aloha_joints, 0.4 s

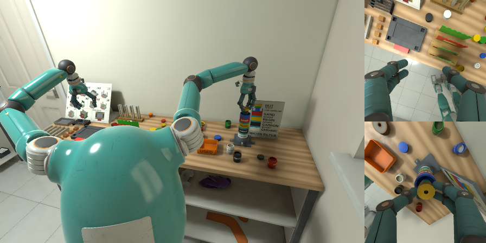R joints 113 35 94 78 80 101 154, 377 -618 230, 0 -1 -100, 43 -90 1, 28, tips 0 -23 145, 12 22 147, -12 22 146. L joints 102 69 -56 91 -86 100 -52, 546 244 284, 25 -5 -97, -16 -99 1, 70, tips 0 44 145, 12 -43 146, -12 -43 146. Torso joints 458. Base. Camera -528 -148 708, 87 -11 -49, -16 -99 -6
[1.787, 1.208, -0.969, 1.596, -1.509, 1.737, -0.914, 0.55, 0.000, 0.044, 0.145, 0.012, -0.043, 0.146, -0.012, -0.043, 0.146, 1.971, 0.619, 1.645, 1.356, 1.393, 1.764, 2.684, 0.22, 0.000, -0.023, 0.145, 0.012, 0.022, 0.147, -0.012, 0.022, 0.146, 0.458, 0.000, 0.000, 0.000]

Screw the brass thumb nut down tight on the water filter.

[1.781, 1.206, -0.971, 1.595, -1.510, 1.733, -0.915, 0.56, 0.000, 0.044, 0.146, 0.012, -0.042, 0.146, -0.012, -0.042, 0.146, 2.000, 0.621, 1.681, 1.356, 1.357, 1.728, 2.266, 0.31, 0.000, -0.029, 0.145, 0.012, 0.029, 0.147, -0.012, 0.029, 0.146, 0.459, 0.000, 0.000, 0.000]
